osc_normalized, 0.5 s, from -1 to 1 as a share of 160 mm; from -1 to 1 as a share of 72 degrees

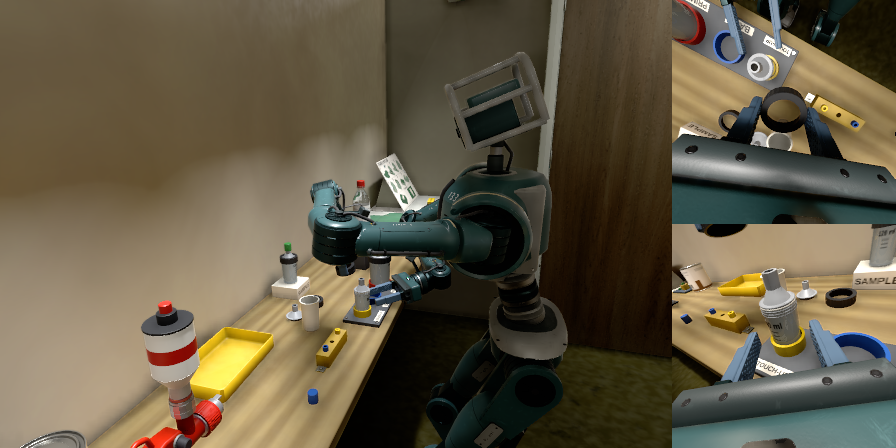R 335 0 60, 84 52 -16, 53 -85 0, 60. L 396 89 187, -16 -15 -98, -20 97 -12, 52. Base. Camera 66 1090 606, 32 -91 -28, -95 -32 -5

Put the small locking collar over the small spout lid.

[0.173, 0.108, -0.034, 0.000, 0.000, 0.000, -0.09, -0.123, -0.344, -0.364, 0.052, 0.101, 0.411, 0.12, 0.000, 0.000, 0.000]
